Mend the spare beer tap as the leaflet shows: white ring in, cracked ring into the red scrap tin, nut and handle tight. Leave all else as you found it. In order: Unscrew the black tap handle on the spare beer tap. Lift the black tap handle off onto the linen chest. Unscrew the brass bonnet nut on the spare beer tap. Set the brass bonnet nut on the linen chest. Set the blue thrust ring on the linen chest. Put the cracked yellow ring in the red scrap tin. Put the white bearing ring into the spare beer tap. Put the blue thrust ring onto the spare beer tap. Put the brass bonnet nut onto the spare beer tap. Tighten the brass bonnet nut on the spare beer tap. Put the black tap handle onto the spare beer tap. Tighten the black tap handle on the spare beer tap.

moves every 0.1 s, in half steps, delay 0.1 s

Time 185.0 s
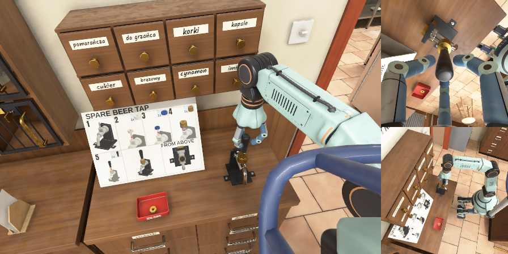C544 R535633367500600500526500403034t500475647i521512647m478512647e573583291

R500500500
Rt500506500i495497500m504497500
R500500500500502500500
R500500500500504500500t500506500i495497500m505497500
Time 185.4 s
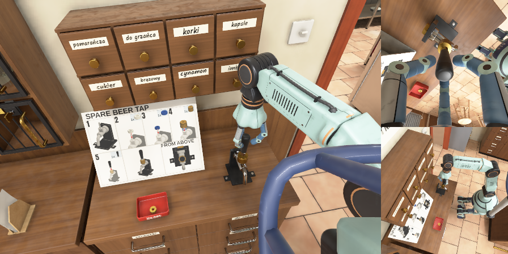C544 R535633367500600500528500404030t500477647i520511647m480511647e573583291

R500500500500506500500t500501500i495497500m505498500
R500500500500506500500i499500499m505498500
R500500500500508500500t500507497i492496496m506496497
R500500500500518500500t500513495i486492492m512493493
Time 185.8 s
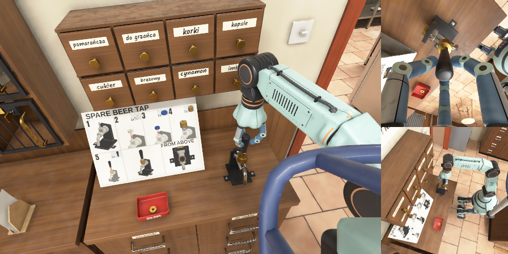C544 R535633367500600500524500403025t500479647i518510648m483510648e573583291

R500500500498554499500i485492493
R500500500498590499500
R500500500500608500500t500511495i485492492m512492493
R501500498500612500500t500513494i483491491m514491492
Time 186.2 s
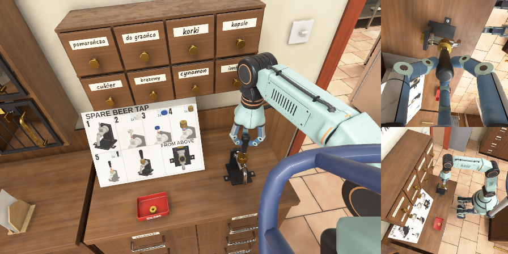C544 R535633367500600500476500403022t500481647i517510647m484510646e573583291

R501500498500612500500t500514494i482490490m516490491
R501500498500610500500t500515493i481489490m517490490
R501498498500610500500i482489490
R500498500497614501500
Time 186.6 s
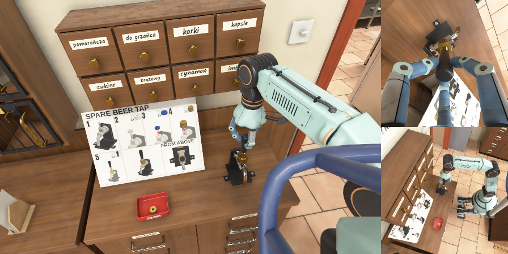C544 R535633367500600501412501452022t500481647i516510647m483509646e573583290

R500500500497614501500
R501500498500610500500
R499498497500610500500
R499498497500612500500
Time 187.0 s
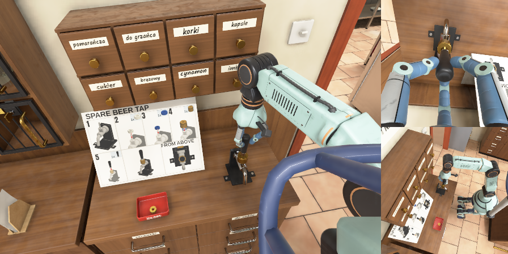C544 R535633367500600500406500534022t500481647i516510647m484509646e573583291

R500500500500612500500
R498500499500612500500
R498498499499612502500
R500498500499610502500
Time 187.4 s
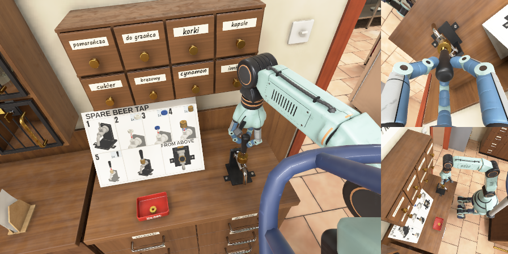C544 R535633367501600500462500592022t500481647i516510647m483509646e573583291

R501500498500612500500
R498500499500612500500
R498498499500612500500
R500498500500612500500
